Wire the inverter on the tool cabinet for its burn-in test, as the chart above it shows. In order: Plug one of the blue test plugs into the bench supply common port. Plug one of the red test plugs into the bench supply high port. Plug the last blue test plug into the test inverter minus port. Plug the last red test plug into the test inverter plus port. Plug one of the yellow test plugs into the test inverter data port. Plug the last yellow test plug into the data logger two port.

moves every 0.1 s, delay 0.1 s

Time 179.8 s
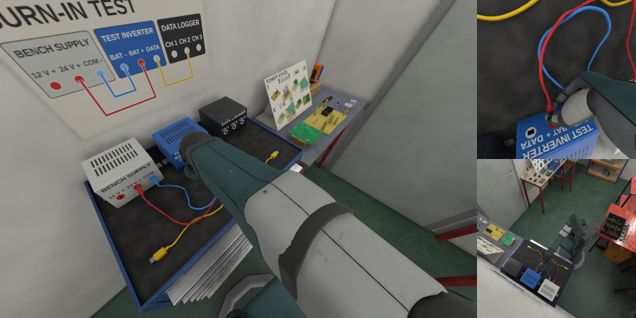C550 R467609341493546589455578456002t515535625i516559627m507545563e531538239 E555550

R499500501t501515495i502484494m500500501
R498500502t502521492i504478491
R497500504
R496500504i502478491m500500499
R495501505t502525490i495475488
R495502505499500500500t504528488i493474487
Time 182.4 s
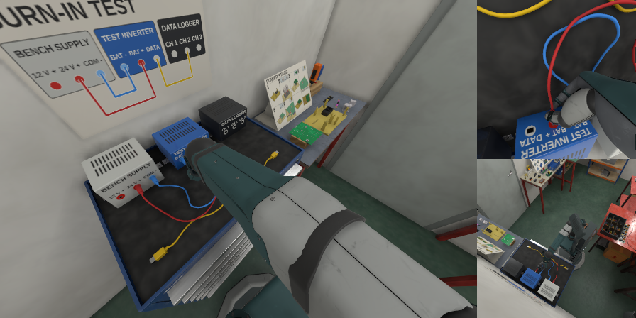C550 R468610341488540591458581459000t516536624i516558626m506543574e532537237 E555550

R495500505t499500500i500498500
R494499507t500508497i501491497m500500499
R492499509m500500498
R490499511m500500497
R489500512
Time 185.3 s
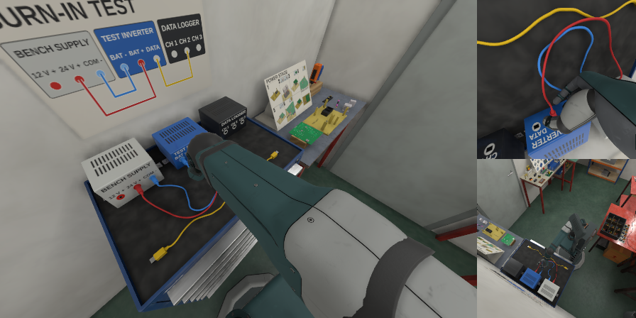C550 R475601335500545589443574463017t515526624i515572625m506543575e537535231 E555550

R532487497492527514500i500496500
R532493497492527514500i500495500
R532496497492527514500i500497500
R532496497492527514500
R532496498493527514500
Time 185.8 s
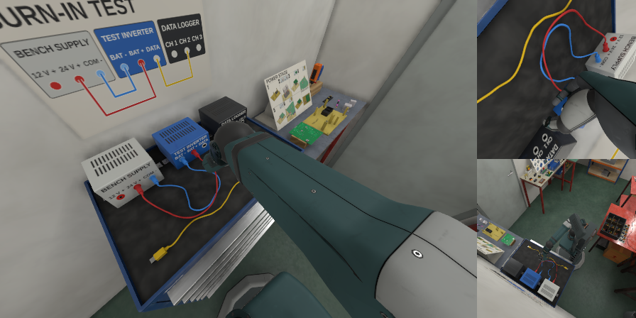C550 R493597332528562574414550491015t515525624i515568625m506543575e544532224 E555550

R532497498493527514500
R533497498494527515500
R533497498495528515500
R533497498495527515500
R533497498495527514500
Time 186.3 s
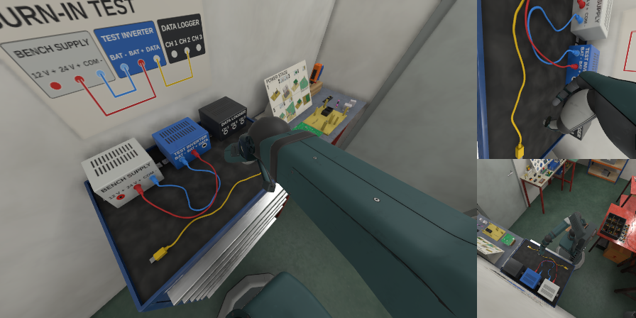C550 R511596330540579547409525534015t515525624i515568625m506543575e548531218 E555550

R533497498495527514500
R533497498496527514500
R532497498497526514500
R530498498498524513500
R526498498498521511500
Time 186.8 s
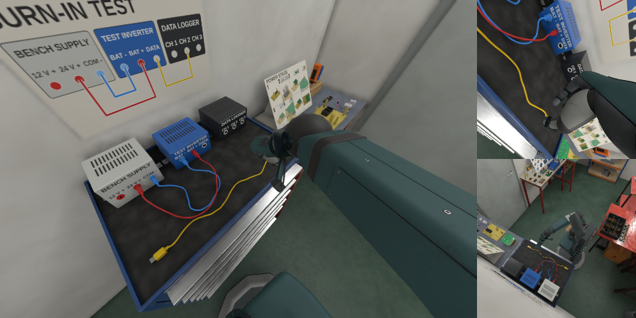C550 R527595327533592522433507574015t515525624i515568625m506543575e551531212 E555550

R523498499498518509500
R518499499499514507500
R514499499500510505500
R509499499500506503500
hold
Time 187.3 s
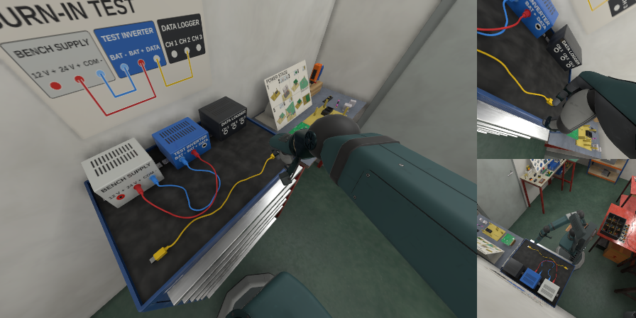C550 R536594326524596512455500589015t515525624i515568625m506543575e551531209 E555550

hold
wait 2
B499500500
B495500500
B486500501
B475500503
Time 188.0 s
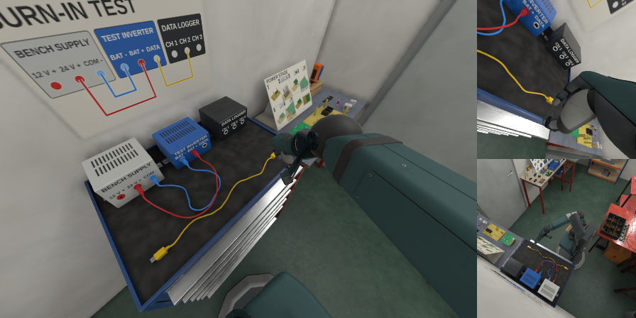C550 R536595326523597512456500590015t515525624i515568625m506543575e551531208 E555550

B465500504
B457500505
B449500506
B443500508
B438499508
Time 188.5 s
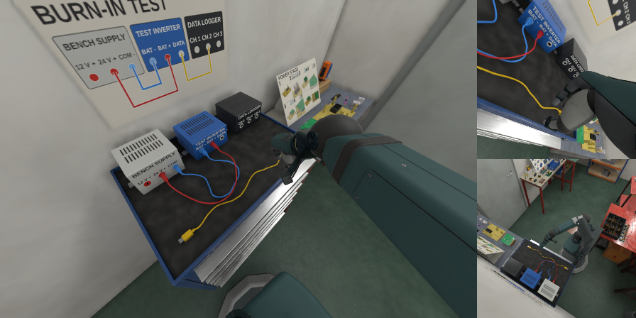C550 R536595326523597512455500590015t515525624i515568625m506543575e551531208 E555550

B434499509
B433500507
B433500507
B434499509
B437499508
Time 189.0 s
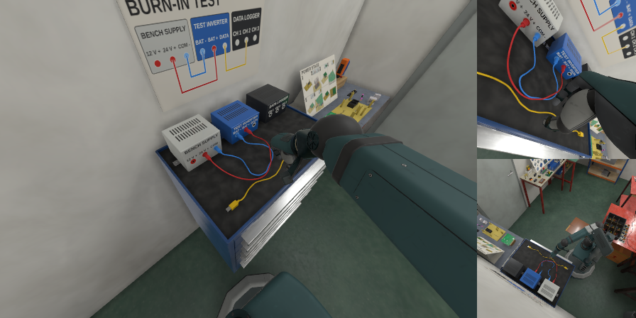C550 R536595326523597512455500590015t515525624i515568625m506543575e551531209 E555550

B443500505
B449500505
B456500506
B464500505
B474500503
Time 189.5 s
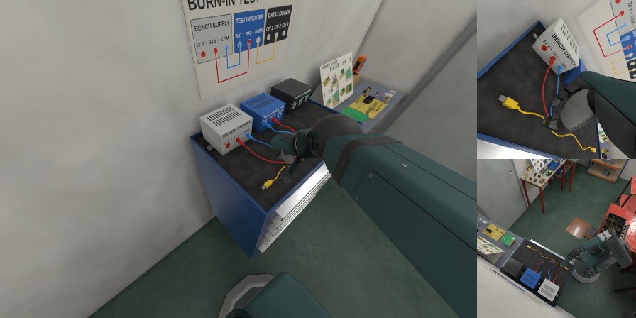C550 R536594326524596512456500590015t515525624i515568625m506543575e551531209 E555550

B485500502
hold
hold
hold
hold
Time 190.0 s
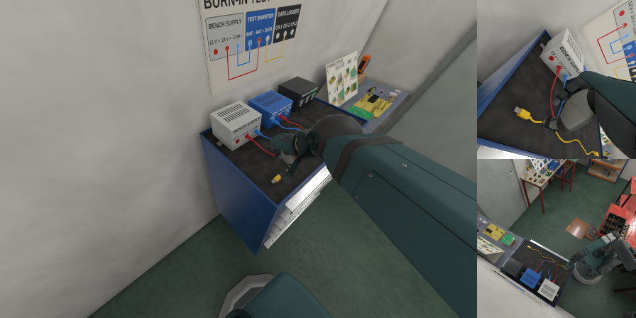C550 R536595326523597512456500590015t515525624i515568625m506543575e551531209 E555550

hold
hold
R502514501500501501500
R504526501499503501500
R504527502499503501500
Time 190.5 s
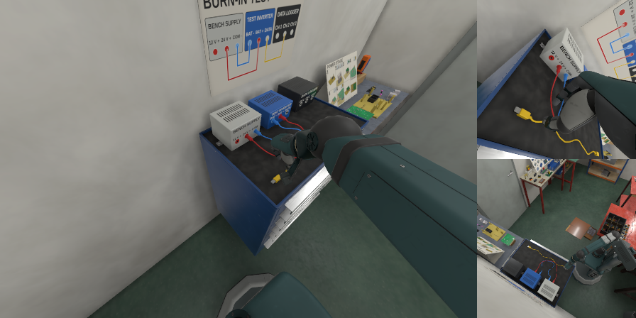C550 R536597326523597511456500590015t515525624i515568625m506543575e551531209 E555550

R503521502500502501500
R502512500
hold
hold
hold
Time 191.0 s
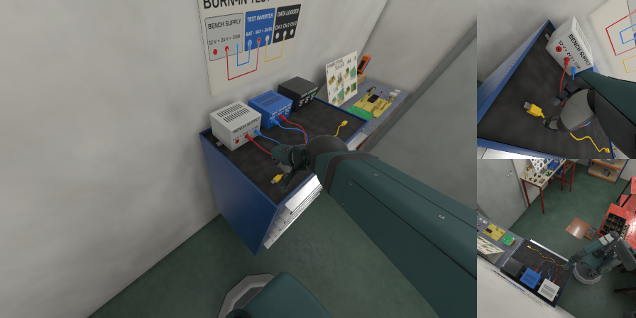C550 R538606327522597510459500591015t515525624i515568625m506543575e551531212 E555550

R499513500
R497525499500499500500
R497525499
R498519499
R499510499
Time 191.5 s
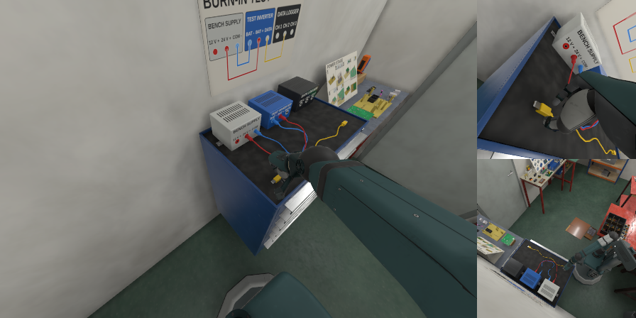C550 R537615326522597510458500591015t515525624i515568625m506543575e550531215 E555550

hold
R500501500
Rt500505500i500494500
Rt500502500i500497500
Rt501506499i501494499m500500498
Rt500508498i501491498m500500497
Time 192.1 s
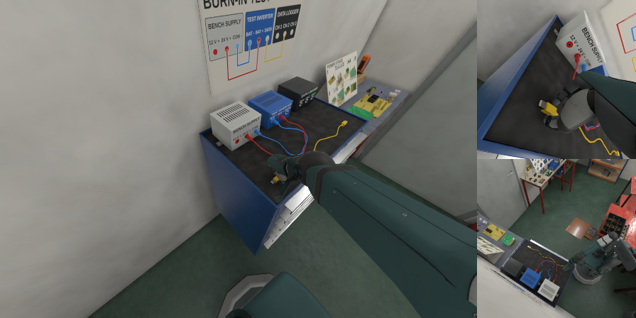C550 R537616327522597510458500591012t515528624i515566626m506543575e550531215 E555550

Rt501508498m500500497
Rm500500497
Rm500500497
Rt500504499i501495498m500500497
Rm500500497
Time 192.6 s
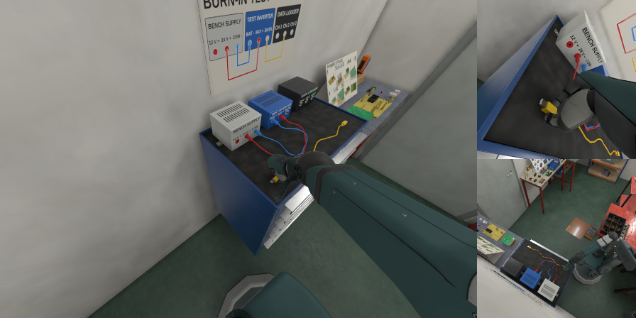C550 R537617326522597510458500591004t516533623i516561625m506543570e550531215 E555550

R499500500499501501500m500500497
R494500506497509507500t499502500i500498500m500500497
R489500512496517514500t500501500i500499500m500501498
R489500513495521517500m500501500
R490500511496523518500
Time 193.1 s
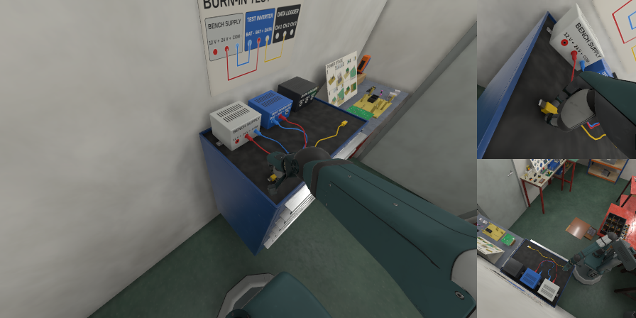C550 R534617329512599504470500596005t515532624i516561625m507544566e550531219 E555550

R491500510498523518500t500503500i500498500
R491500509500523518500t500504499i500497499
R492501507502522518500i501496499m500500499
R493501506503521518500t501505499i501495499
R493501506504519518500i501495499m500500498
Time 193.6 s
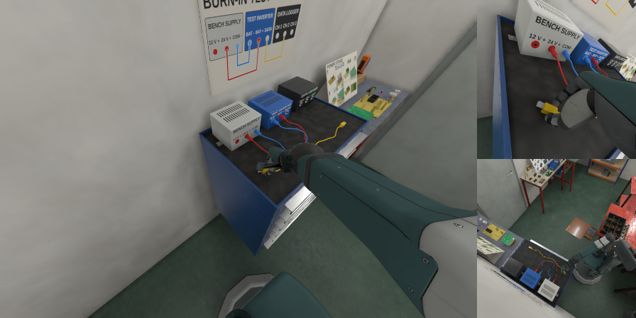C550 R528617334479598503513500599005t515533624i516561625m507544566e549532222 E555550

R492502506505517517500t501505499i500494499m500501498
R492502505506515517500t501506498m500501498
R493503505508514517500i501494498
R493503505508512516500i501493498m500500499
R493503504509510516500
